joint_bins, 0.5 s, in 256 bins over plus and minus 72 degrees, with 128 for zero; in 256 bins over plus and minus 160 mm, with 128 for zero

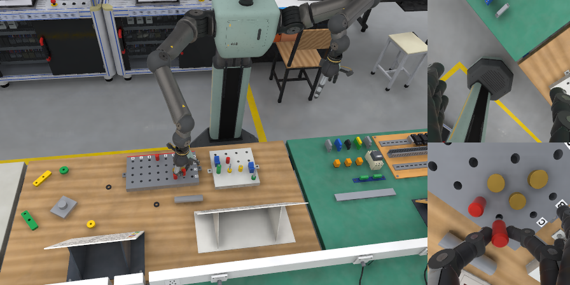R joints 95 36 -125 68 -62 15 -11, 625 -347 81, 0 0 -100, -71 70 0, 13, tips 0 -15 144, 23 77 145, 0 16 146, -23 80 144. L joints 153 58 -134 127 -83 30 -76, 405 328 355, 0 0 -100, 72 -69 0, 126, tips 0 76 145, 23 -74 147, 0 -74 147, -23 -74 147. Torso joints 785. Base. Camera 1535 -375 1379, -63 11 -77, 13 99 4

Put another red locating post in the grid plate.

127 128 128 126 129 130 126 0 128 128 128 128 128 128 128 128 128 128 128 128 128 128 128 128 128 128 128 255 128 128 128 128 128 128 128 128 128 128 128 128 127 128 128 128
